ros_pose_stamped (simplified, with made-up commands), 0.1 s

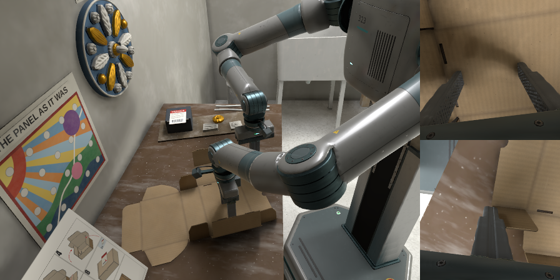R 422 -118 60, 0 0 -100, 100 -2 0, 0. L 574 34 15, 0 0 -100, -2 -100 0, 88. Base. Camera 710 668 820, -13 -78 -61, -97 24 -10
right_pose: {position: {x: 0.4217, y: -0.1180, z: 0.0603}, orientation: {x: -0.714, y: -0.701, z: -0.001, w: 0.001}}
right_gripper: {position: 0.0000}
left_pose: {position: {x: 0.5738, y: 0.0340, z: 0.0147}, orientation: {x: 1.000, y: -0.009, z: 0.001, w: 0.000}}
left_gripper: {position: 0.0879}
base: {forward: 0.0000, left: 0.0000, turn_left: 0.000}

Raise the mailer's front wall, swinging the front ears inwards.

right_pose: {position: {x: 0.4486, y: -0.1194, z: 0.0807}, orientation: {x: -0.714, y: -0.701, z: -0.001, w: 0.001}}
left_pose: {position: {x: 0.5736, y: 0.0348, z: -0.0008}, orientation: {x: 1.000, y: -0.009, z: 0.001, w: 0.001}}
left_gripper: {position: 0.0877}
base: {forward: 0.0001, left: -0.0002, turn_left: 0.000}
